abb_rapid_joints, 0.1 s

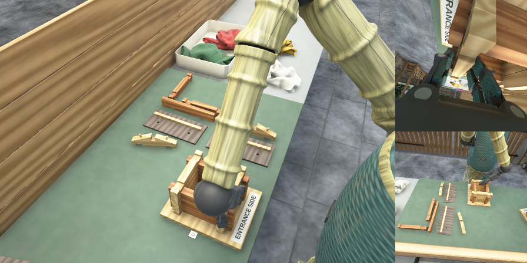R joints 135 -7 54 124 -60 -78 0, 452 37 138, 12 -63 -76, 98 19 0, 38. Torso joints 613. Base. Camera 231 499 880, 42 -57 -70, -81 -59 -1
MoveAbsJ [134.7,-7.4,54.2,123.6,-59.6,-77.6,-0.2], vmax, fine, tool0;
g_MoveTo 38.5;
Set_torso [612.7];
Set_base [0.0,0.0,0.0];

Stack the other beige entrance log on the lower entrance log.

MoveAbsJ [134.7,-7.5,54.2,123.5,-59.6,-77.5,-0.3], vmax, fine, tool0;
g_MoveTo 43.4;
Set_base [0.2,0.0,0.0];
